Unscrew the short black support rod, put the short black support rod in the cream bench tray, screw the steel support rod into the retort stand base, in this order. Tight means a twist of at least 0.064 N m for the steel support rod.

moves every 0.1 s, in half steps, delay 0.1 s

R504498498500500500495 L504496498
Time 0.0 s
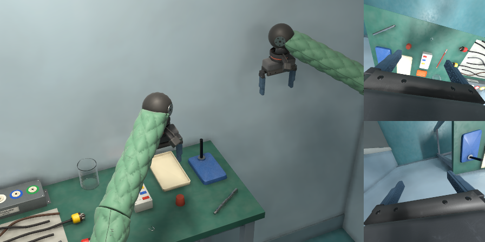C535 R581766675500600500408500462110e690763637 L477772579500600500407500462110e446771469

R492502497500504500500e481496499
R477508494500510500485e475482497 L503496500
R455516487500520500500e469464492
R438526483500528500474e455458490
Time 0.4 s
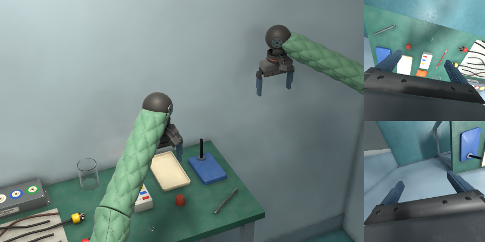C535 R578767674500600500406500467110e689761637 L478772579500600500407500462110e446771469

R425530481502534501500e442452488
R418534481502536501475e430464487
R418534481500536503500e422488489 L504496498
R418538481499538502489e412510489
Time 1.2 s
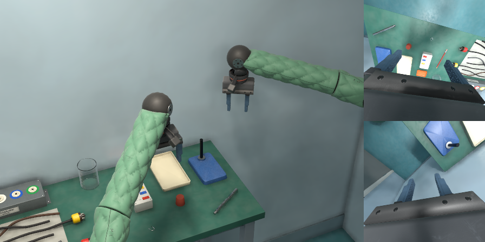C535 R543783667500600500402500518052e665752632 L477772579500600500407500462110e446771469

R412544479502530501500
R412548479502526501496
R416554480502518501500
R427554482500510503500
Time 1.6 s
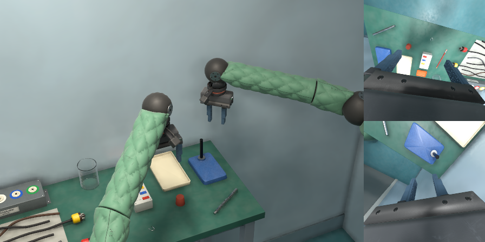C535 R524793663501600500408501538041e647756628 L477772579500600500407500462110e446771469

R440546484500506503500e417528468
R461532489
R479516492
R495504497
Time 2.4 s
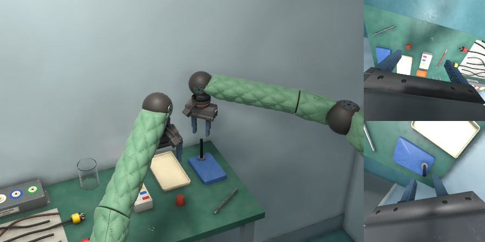C535 R511803661500600500409500542041e633761622 L477772579500600500407500462110e446771470

R503522500500500500490
R504536501500506500500
R503538500500514500497
R503534500500518500500
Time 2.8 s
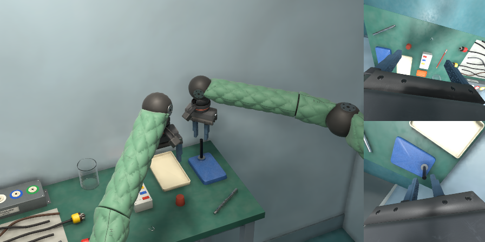C535 R511809661500600500410500544028e633764623 L477772579500600500407500462110e446771470

R504526498500520500497
R504520498502522501500
R504518498502522501497
R504518498500522500500e475514490
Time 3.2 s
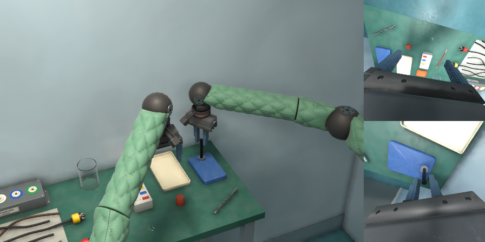C535 R511815661500600500418500557022e633767624 L477772579500600500407500462110e446771470

R503520500500520500500
R501516498500518500500
R502512497500516500500
R504506498
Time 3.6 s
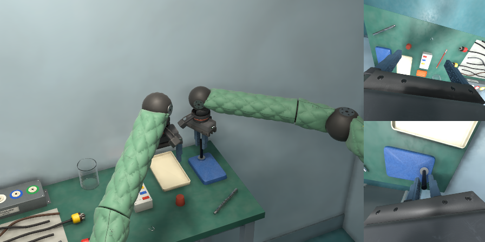C535 R511819661500600500427500568022e633769624 L477772579500600500407500462110e446771470

R504502498500504500497
R504498498500500500497
hold
hold
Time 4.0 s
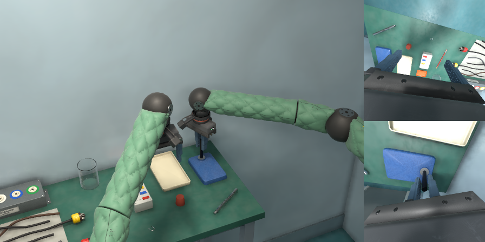C535 R512820661501600500429500570019e633770624 L478772579500600500407500462110e446771470

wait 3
R504494498
R507492497
hold
R504496498
hold
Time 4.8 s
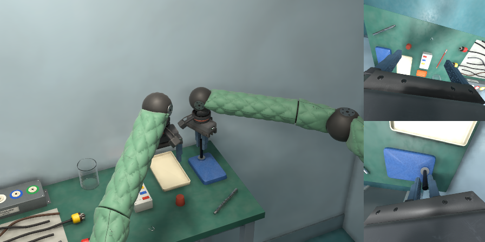C535 R512819661501600500429500570019e634770624 L477772579500600500407500462110e446771470

hold
R503496500499540502500
R503496500500578503500e479510492
R502498501500596503500
R500496500500592500500e478506487
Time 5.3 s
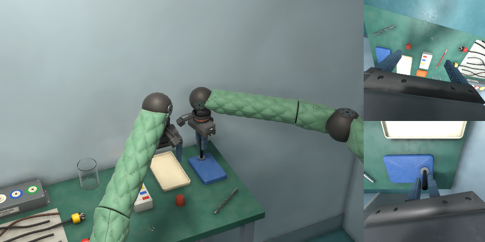C535 R512819661500600500449500586019e634770624 L477772579500600500407500462110e446771470

R503498500500560500500
hold
hold
R503494500500500500481
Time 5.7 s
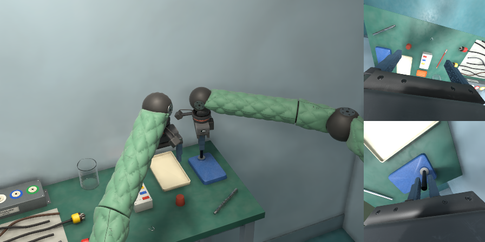C535 R512820661500600500491500600019e634770624 L477772579500600500407500462110e446770469

hold
R502496497
hold
R502496497500492500500
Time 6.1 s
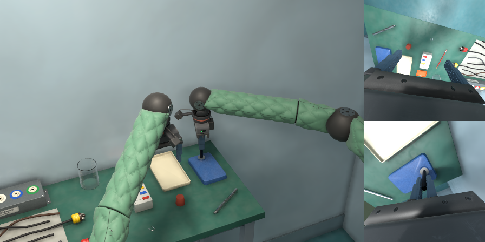C535 R512819661500600500491500600011e634770624 L477772579500600500407500462110e446770469

R504496498500454500500
R504496498500414500500e474508489
R501496498500390500500
R501496498500388500500e475510487
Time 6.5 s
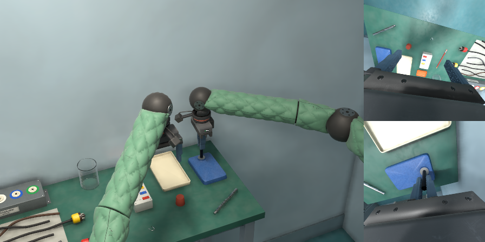C535 R512819661500600500461500592011e634770624 L477772579500600500407500462110e446770469

R502496497500386500500
R502496497500388500500e477506488
R504496498500384500500
R502496497500386500500
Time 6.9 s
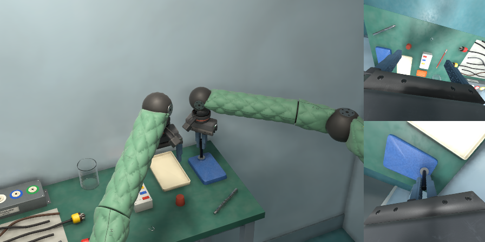C535 R512819661500600500406500535011e634770624 L478772579500600500407500462110e446771470

R504496498500386500500e478512489
R502496497500388500500
R502496497500386500500e479508488
R504496498500386500500
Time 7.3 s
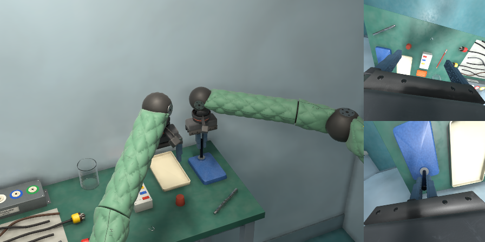C535 R512819661500600500410500456011e634770624 L477772579500600500407500462110e446770470

R504496498500384500500
R504496498500386500500e481508489
R504496498500386500500
R504496498500386500500
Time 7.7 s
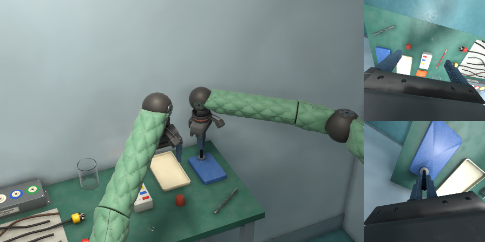C535 R512819661500600500470500404011e634770624 L477772579500600500407500462110e446770470

R504496498500384500500e477510488
R504496498500386500500
R504496498500386500500e477506488
R504496498500384500500
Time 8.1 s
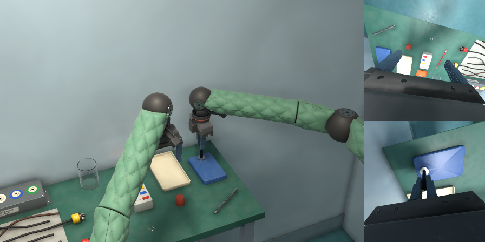C535 R512819661500600500549500413011e634770624 L477772579500600500407500462110e446771470

R504496498500384500500
R503496500500388500500e479512488
R503496500500388500500
R504496498502388501500e477504491
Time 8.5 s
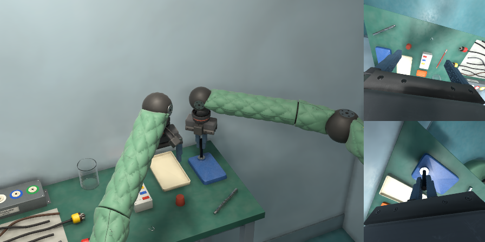C535 R512819661500600500597500477011e634771624 L477772579500600500407500462110e446771470

R503496500500388500500
R503496500500386500500
R503496500500388503500e481508492
R501496498500396500500
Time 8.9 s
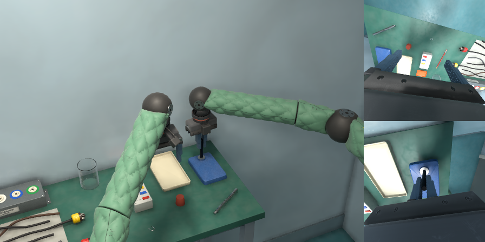C535 R512819661500600500584500555011e634771624 L477772579500600500407500462110e446771470

R503496500500432500500
hold
R502496497
R504496498502500501500
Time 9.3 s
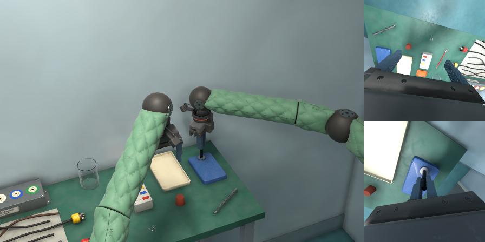C535 R512819661500600500547500588011e634771624 L477772579500600500407500462110e446771470

hold
hold
R501496498500500500510
R501496498500500500508
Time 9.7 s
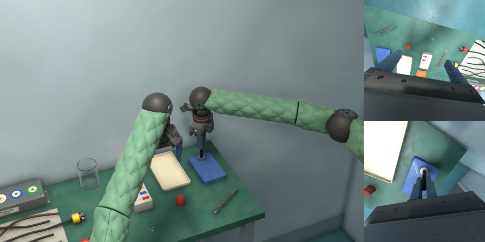C535 R512819661500600500547500588011e634771624 L477772579500600500407500462110e446771470

hold
hold
R504496498499508502500
R504496498499546502500
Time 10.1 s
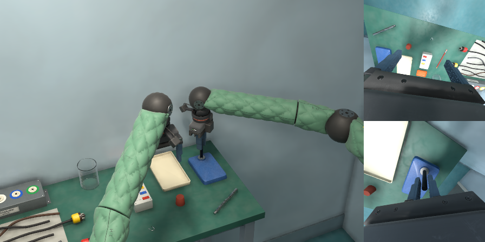C535 R511819661500600500547500588019e634771624 L477772579500600500407500462110e446771470

R504496498500586500500e481506489
R503498500500608500500
R503496500500612500500e474504489
R504498498500614500500
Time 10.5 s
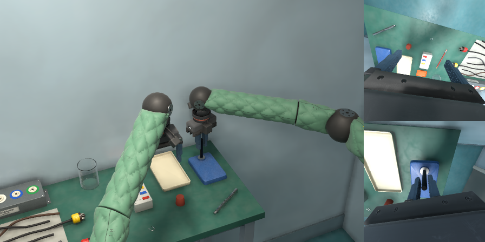C535 R512819661500600500584501554019e634771624 L477772579500600500407500462110e446771470

R502494497500612500500
R504496498500614500500e475504490
R503496500500614500500
R503496500500612500500
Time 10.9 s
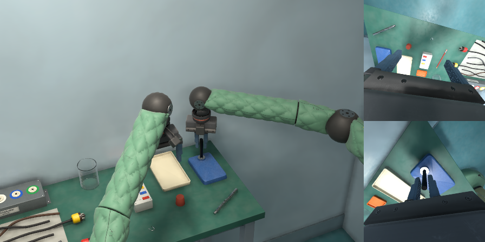C535 R512819661500600500597500476019e634771624 L477772579500600500407500462110e446771470

R504498498500614500500e478512489
R504498498500612500500
R504496498500614500500e474504489
R504498498499612502500
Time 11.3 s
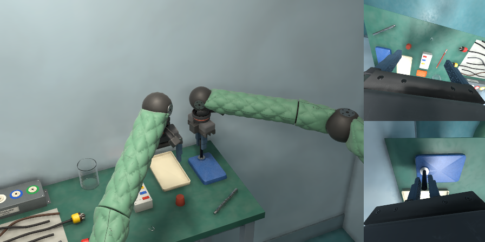C535 R512819661500600500549500413019e634770624 L477772579500600500407500462110e446770469

R501494498499612502500e478506489 L503496500
R503494500500612500500
R504496498500616500500
R504500498500614500500e477510488
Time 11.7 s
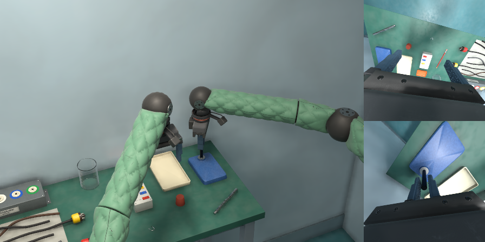C535 R511819661500600500471500404019e634770624 L477772579500600500407500462110e446770470

R501498498499612502500
R501496498499614502500e478504489
R504494498499616502500
R504494498500614500500
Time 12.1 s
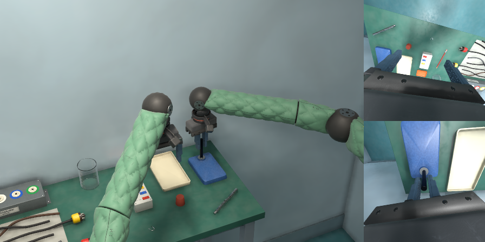C535 R511819661499600500410499456019e634770624 L477772579500600500407500462110e446771470

R504498498500614500500e477510488
R501498498500612500500
R503496500499612502500e475502490
R504496498499612502500
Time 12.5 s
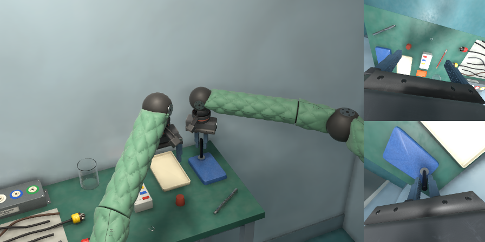C535 R512819661500600500407500536019e634770624 L477772579500600500407500462110e446771470

R506494499500616500500
R504498498500614500500e478512489
R501498498500604500500
R501496498500568500500
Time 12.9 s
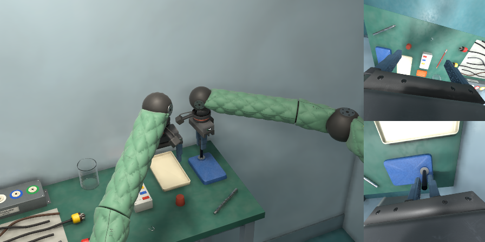C535 R512819661500600500461500592019e634770624 L478772579500600500407500462110e446771470

R502498497500526500500
hold
R504496498500500500481
hold
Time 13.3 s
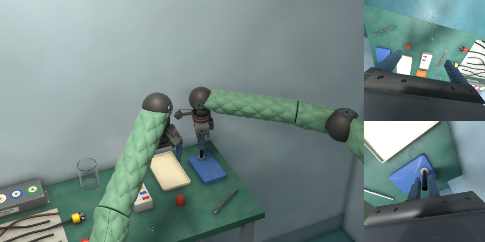C535 R511819661500600500491500600019e634770624 L477772579500600500407500462110e446770469

hold
hold
R504496498499492502500
R504496498499454502500e475504490
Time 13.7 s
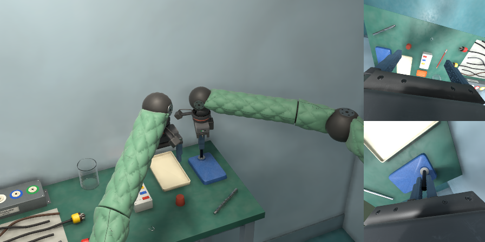C535 R512819661500600500491500600011e634770624 L477772579500600500407500462110e446770469

R504496498502412501500
R504496498502392501500
R503496500500388500500e477508488
R503496500500386500500
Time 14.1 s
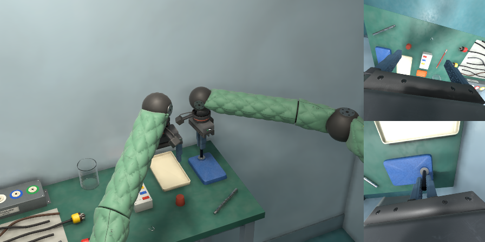C535 R512819661500600500443500582011e634770624 L477772579500600500407500462110e446771470

R501496498500386500500
R503496500500386500500e479510488
R503496500502388501500
R503496500502386501500
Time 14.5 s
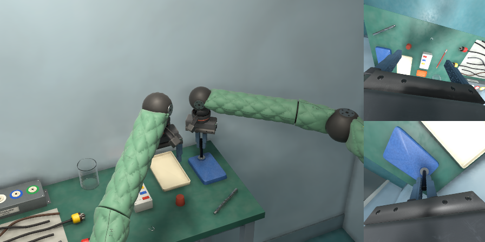C535 R512819661500600500401500515011e634770624 L478772579500600500407500462110e446771470

R503496500500386500500e479508488
R501496498500386500500
R501496498502386501500
R501496498502386501500e475510490
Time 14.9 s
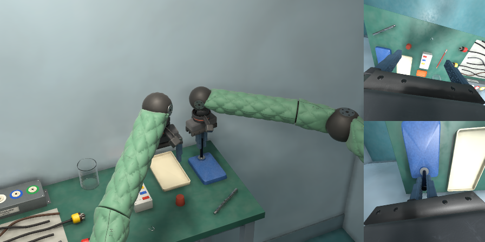C535 R512819661500600500421500439011e634770624 L477772579500600500407500462110e446771470

R503496500500386500500
R501496498502386501500e475506490
R501496498502386501500
R501496498502388501500
